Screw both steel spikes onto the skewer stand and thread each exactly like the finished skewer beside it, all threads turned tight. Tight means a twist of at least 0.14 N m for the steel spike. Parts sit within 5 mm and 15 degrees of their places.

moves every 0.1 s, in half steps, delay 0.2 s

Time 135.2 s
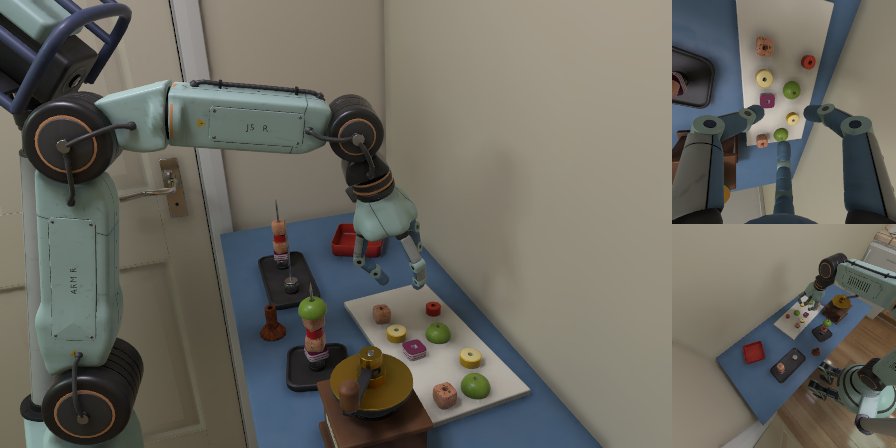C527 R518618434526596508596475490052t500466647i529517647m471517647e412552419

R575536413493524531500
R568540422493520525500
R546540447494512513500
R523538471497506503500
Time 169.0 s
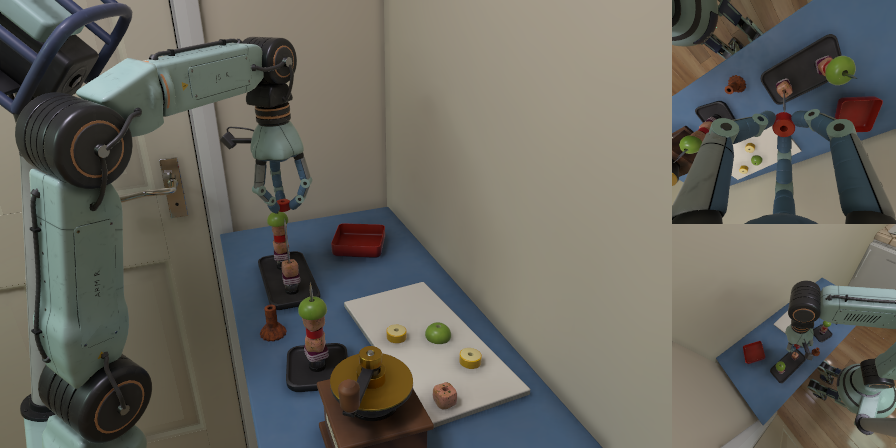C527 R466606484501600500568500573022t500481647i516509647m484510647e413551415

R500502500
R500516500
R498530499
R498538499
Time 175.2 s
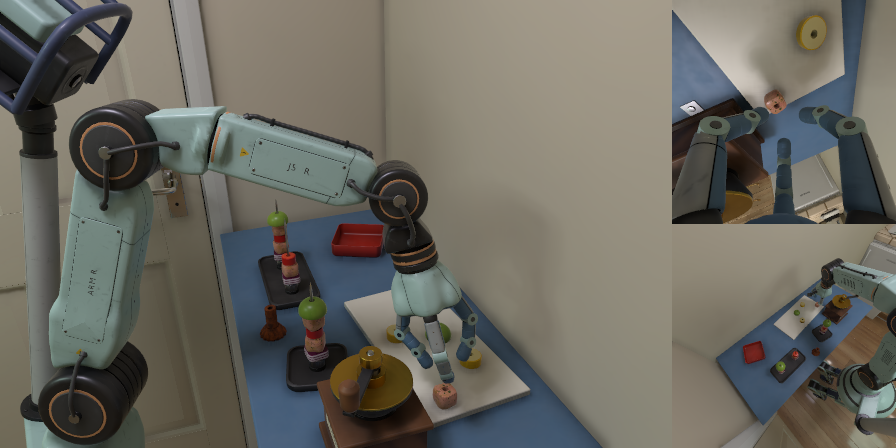C527 R526636404524596483578471445041t500471647i525514647m475515647e426555419

R500536500
R500518500
hold
hold
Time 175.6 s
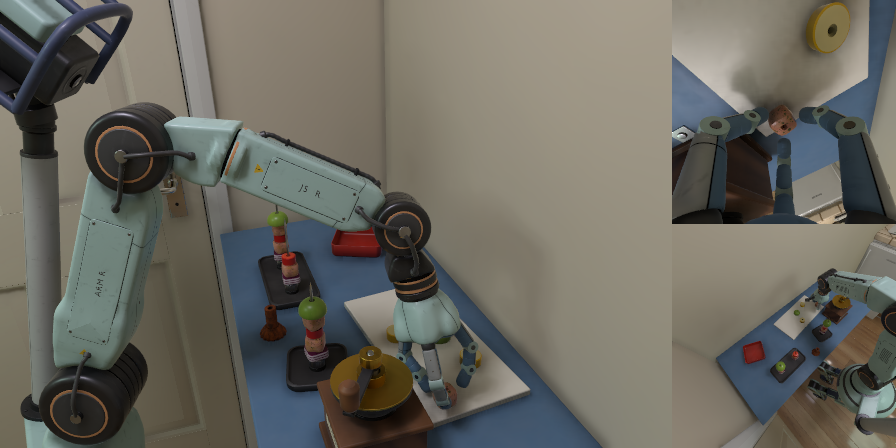C527 R526646404523596481574471440041t500471647i525514647m475515647e430556419

Rt500506500i495497500m505497500
hold
Rt500506500i495497500m505497500
Rt500506500i495497500m506497500
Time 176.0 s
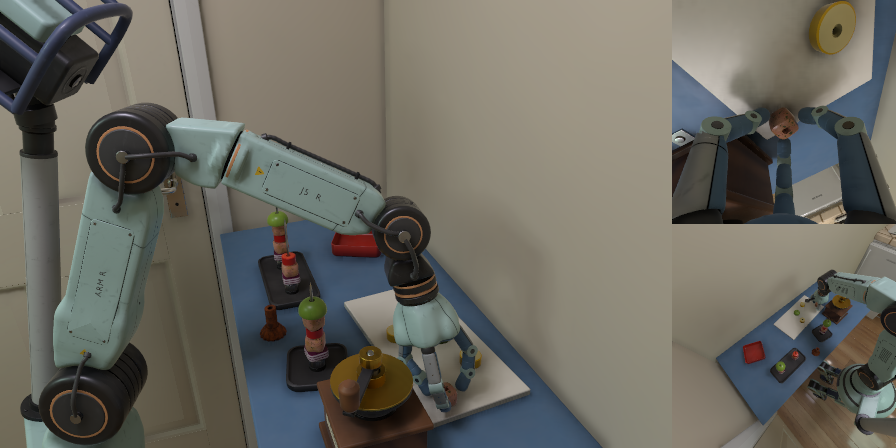C527 R525647404523596481574471440036t500475647i523513647m477513647e430556419

Rt500501499i495497499m501499499
Rt500503498i496498498m504497497
Rt500506497i493496496m508494496
Rt500505498i496498498m506497498
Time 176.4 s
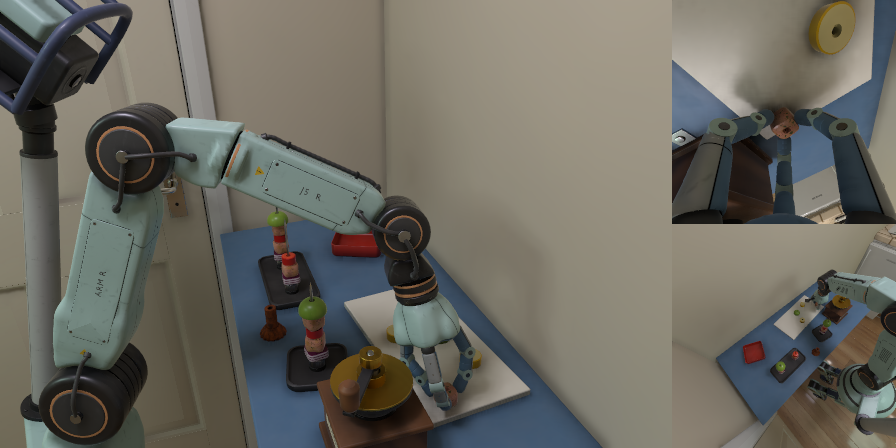C527 R526647404523596481574471440030t500477647i519511647m480512648e430556419

hold
hold
R500482500
R498460506502498501500
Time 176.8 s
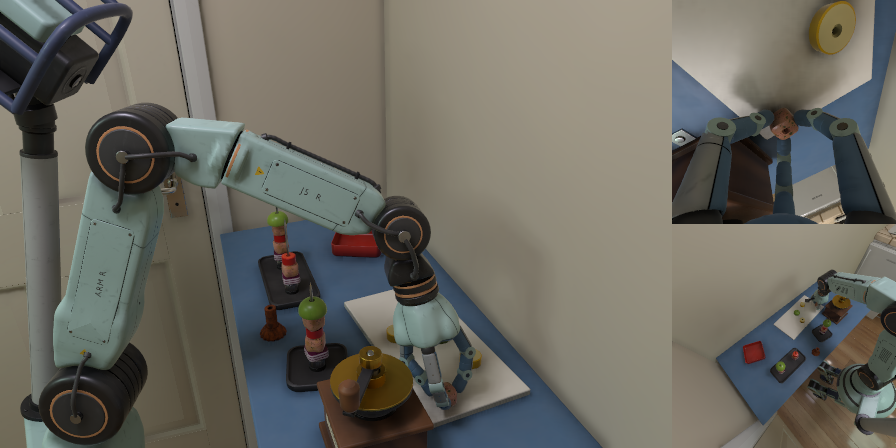C527 R526647404523596481574471440028t500478647i519511646m480511647e430556419

R492444529506488500500
R487436559512476495500
R485440583517462490500
R483448595518454488500
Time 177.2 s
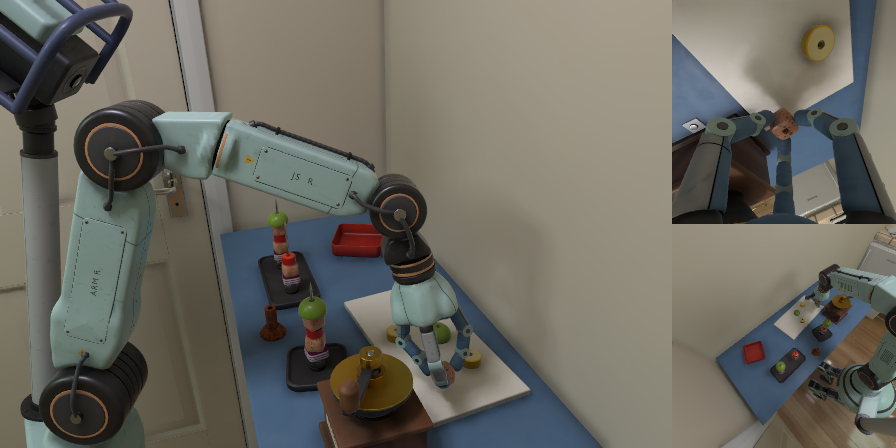C527 R525638408524596486578472444028t500478647i519511646m480512647e427555420

R480454600511450491500t500505499i495497498m506496498
R475458603502448494500t500506498m507496497
R466460605497448497500i494496497m507495497
R457462600494450498500
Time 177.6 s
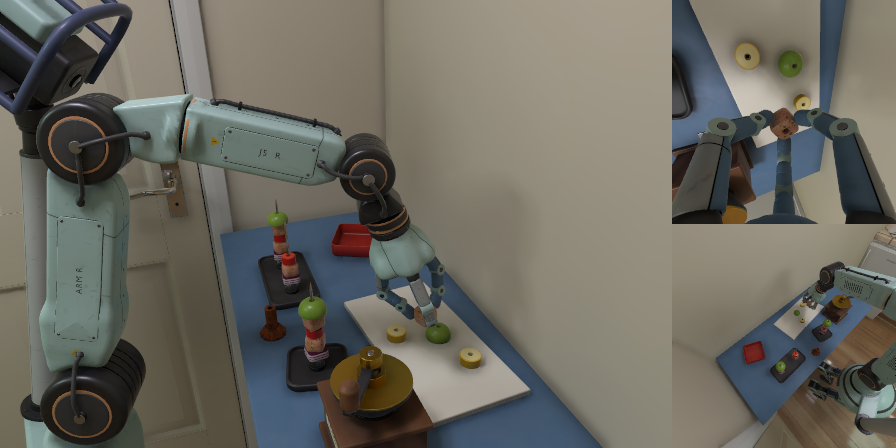C527 R521627429533594504591470470028t500478647i519511646m480511647e416552420

R446462595492450500500
R437462590492450500500m507496497
R428464584494452500500
R420466577494452500500
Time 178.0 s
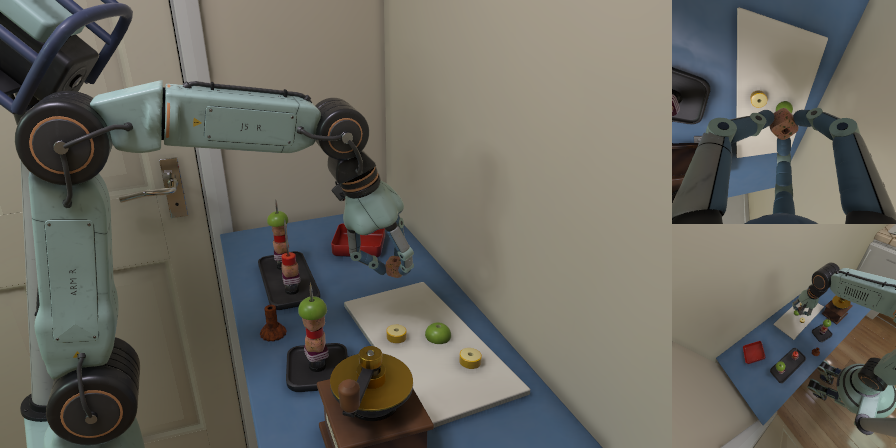C527 R511619450531594511594468507028t500478647i518510646m480511647e410551418

R413466571494454500500
R409466565494458500500
R406466559496460501500
R403468556496462501500
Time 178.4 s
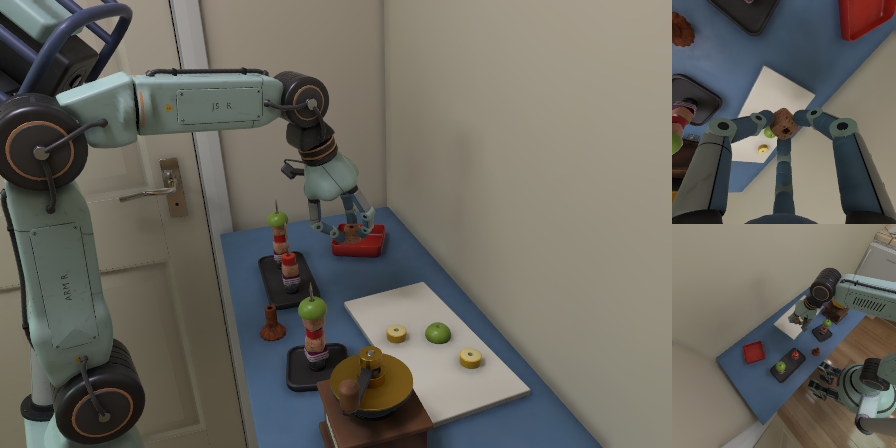C527 R493611467527595516586469540028t500478647i519510646m481511647e403550412

R407472550498466501500
R413476548498470501500
R435488540499478504500
R459500528499488504500
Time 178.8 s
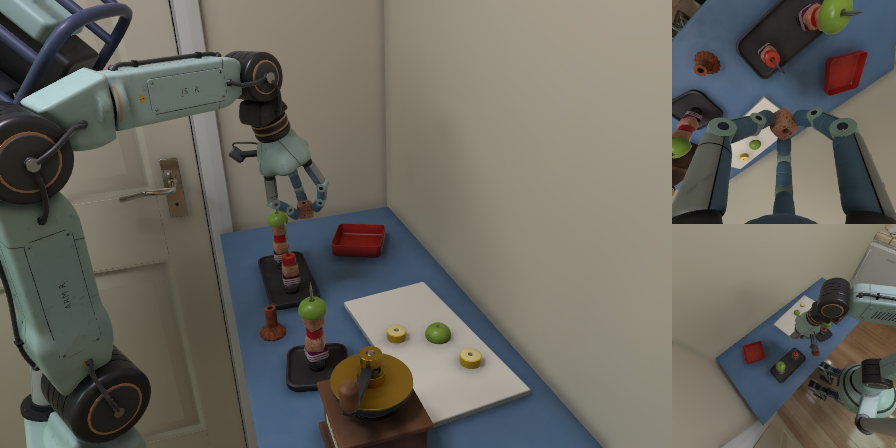C527 R473604478523595519572470562028t500478647i519510646m481511647e401550403

R479504515499494502500
hold
hold
hold
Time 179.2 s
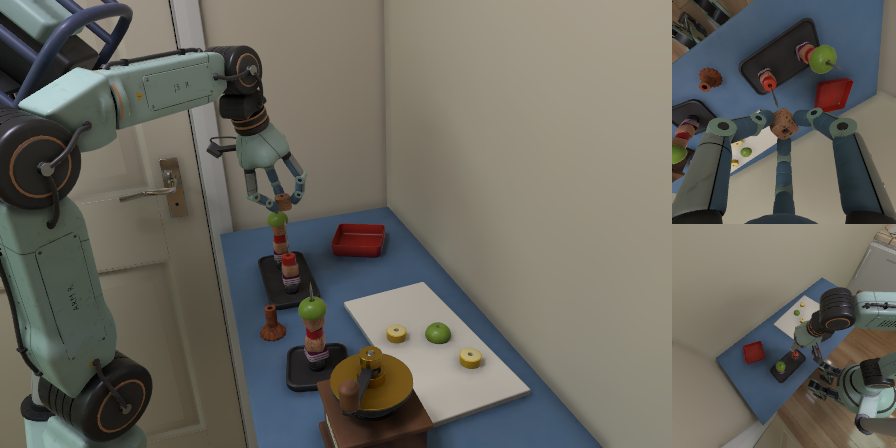C527 R465604483521596520567471569028t500478647i519510646m481511647e403551399

R502514501502502501500
R502528501502504501500
R500534500
R500538500
R500548500
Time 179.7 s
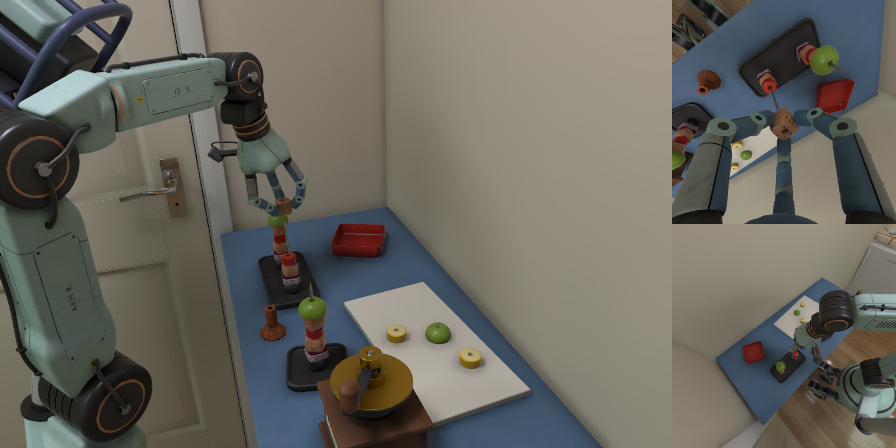C527 R465607484520596521568471567028t500478647i519510646m481511647e403551399

R500558500
R502564501i495498498m505496498
R502562501t500504498i496499499m504496498
R500548500
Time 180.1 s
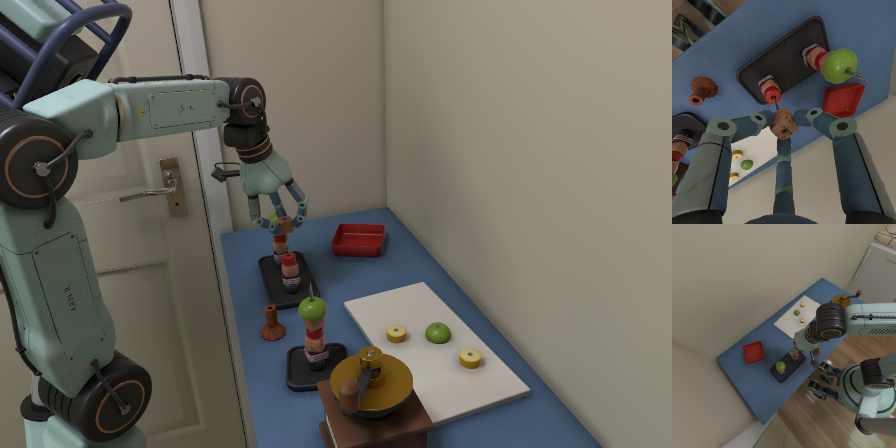C527 R465617483520596521568471567028t500478647i519510646m481511647e402551400

R500532500
R500516500m504497499
hold
hold
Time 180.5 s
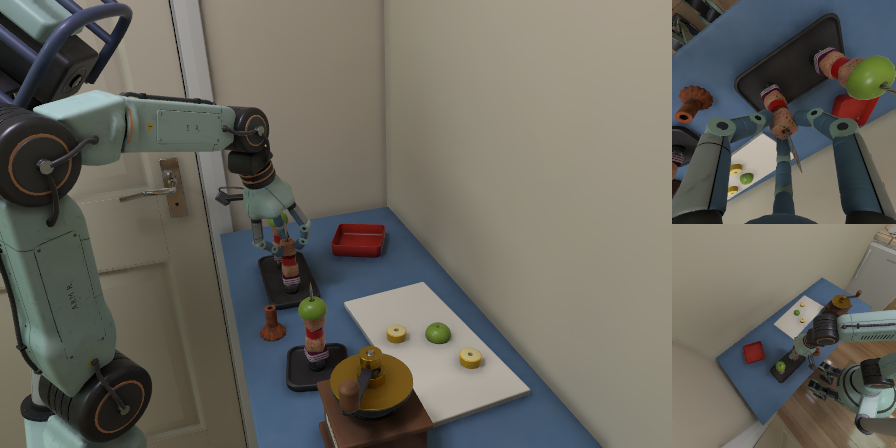C527 R465628484520596521568471567028t500478647i519511646m480511647e403551401

Rt500504499i497498499m504498498
Rt500501500i499499500m501499500
Rt500499500i501501500m499500500
Rt500497500i503502500m497501500
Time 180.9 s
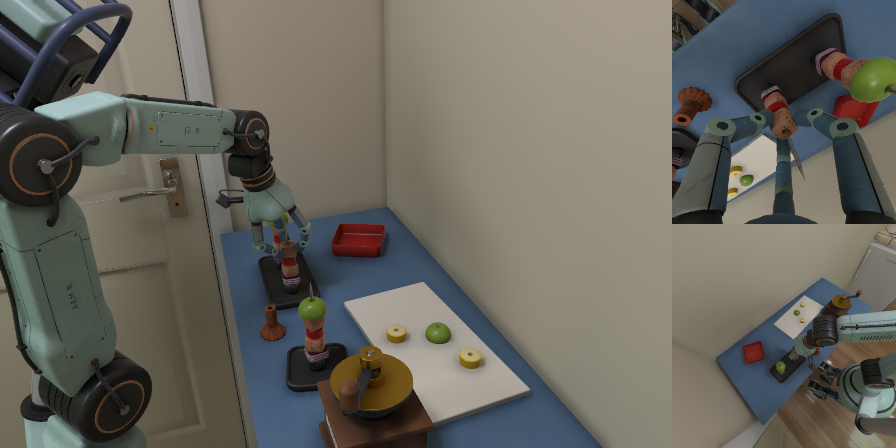C527 R465628484520596521568471567029t500478647i519511646m480511647e403551401

Rt500495500i504503500m495502500
Rt500494500i505503500m495503500
Rt500496500m497502500
Rt500499500
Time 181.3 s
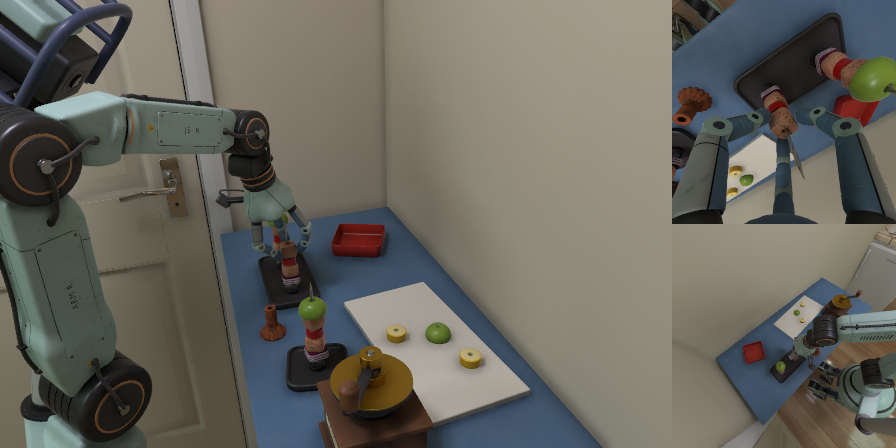C527 R465628484520596521568471567037t500474647i522513647m476513647e403551401

Rm501500499
hold
R500498500
hold
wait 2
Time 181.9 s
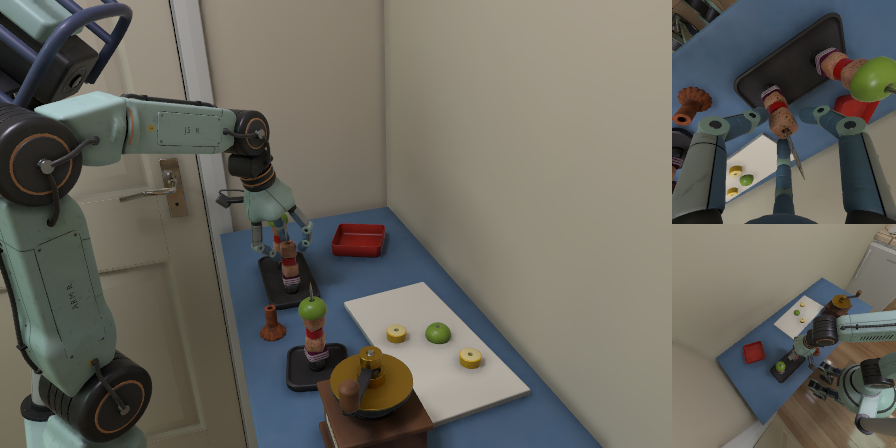C527 R465628484520596521568471567041t500471647i525514647m476514646e403551401

R500480500
R500456500
R502428499
R510414495498502499500
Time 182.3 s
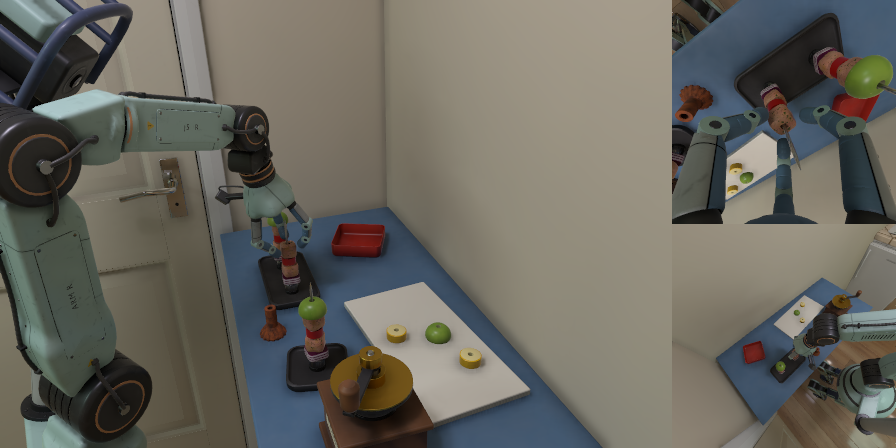C527 R465625484520596521568471567041t500471647i525514647m476514646e403551401

R543442473499506498500
R581484448499510496500t500495500i505502500m495503500
R599512437499514496500
R599522437499516496500
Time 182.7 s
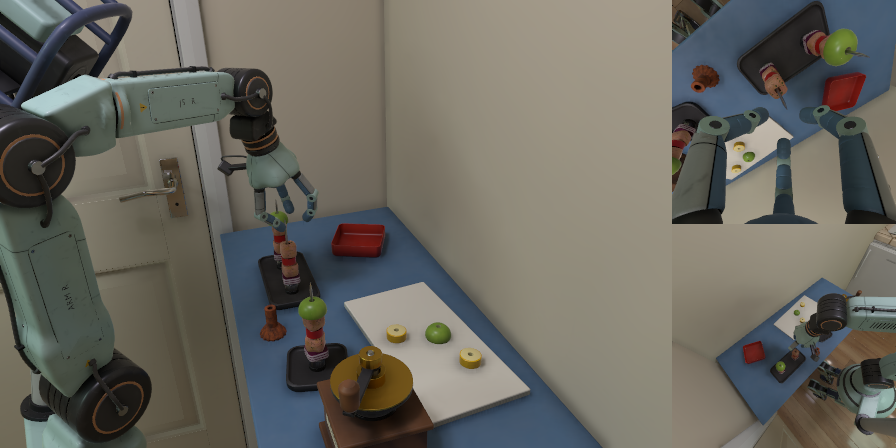C527 R472612479522595520570470565042t500471647i525515647m475514646e401551400

R599526439497516495500i501501500
R599526437497518495500
R599528437499520496500
R599530437499520498500
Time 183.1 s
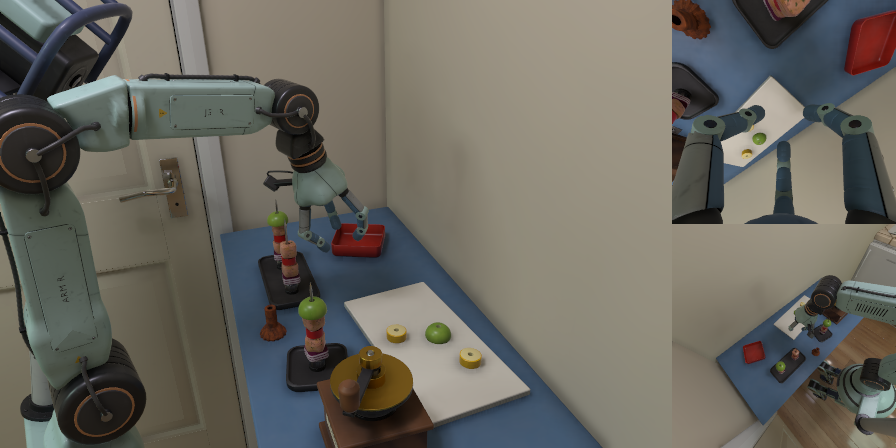C527 R493616466526595517576469557051t500467647i529517647m471517646e401550410

R601530437493518509500
R603532438489516524500
R599536443486514535500
R590538449484512541500
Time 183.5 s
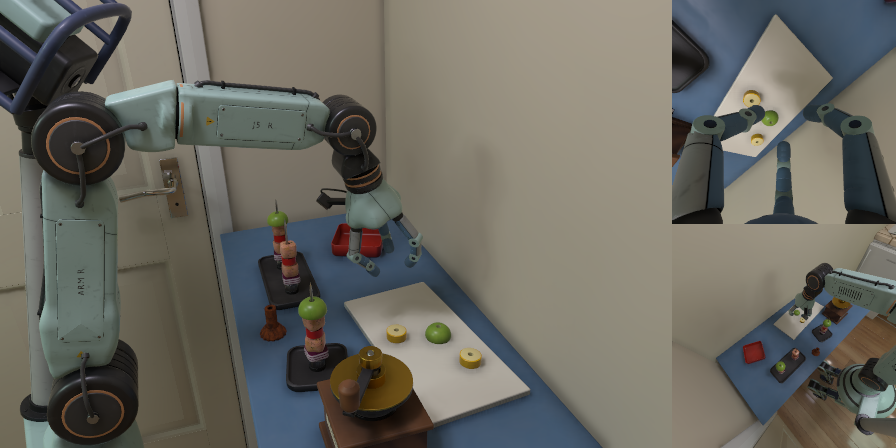C527 R514622452523597511584474547052t500467647i529517647m471517646e414552419

R560540463487508530500
R530540482
R508522494
R501506498498500499500
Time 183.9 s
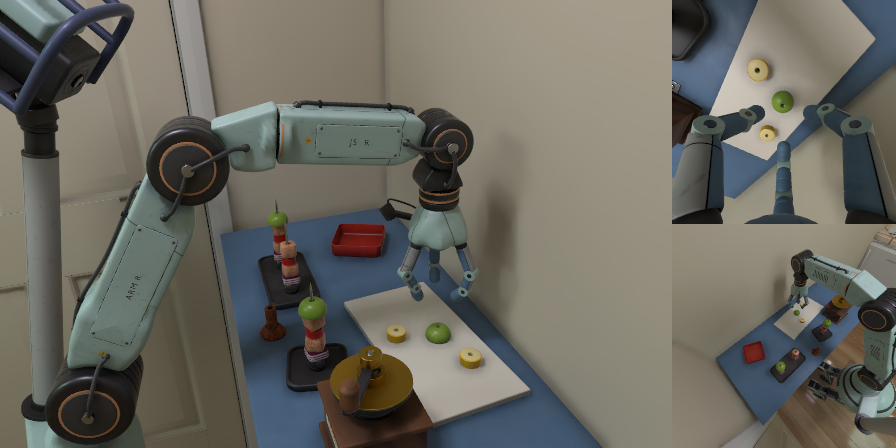C527 R530630442499600501591500542052t500467647i529517647m471517646e443563424

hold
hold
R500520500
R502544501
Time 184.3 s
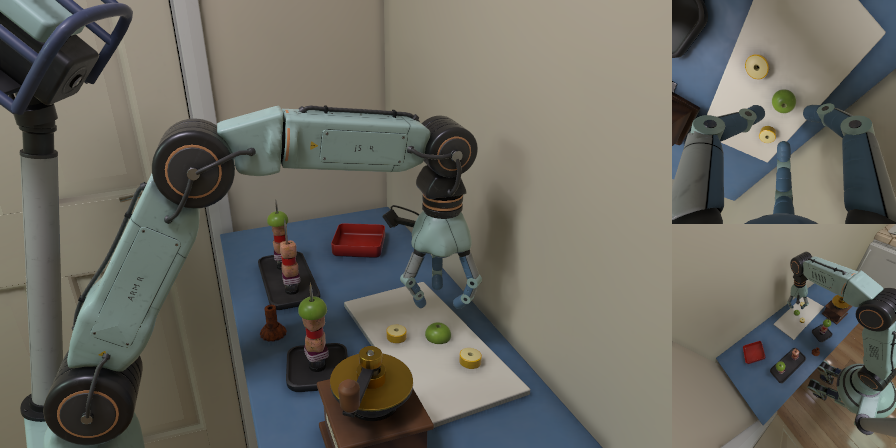C527 R530632442499600500591500542052t500467647i529517647m471517646e445564425

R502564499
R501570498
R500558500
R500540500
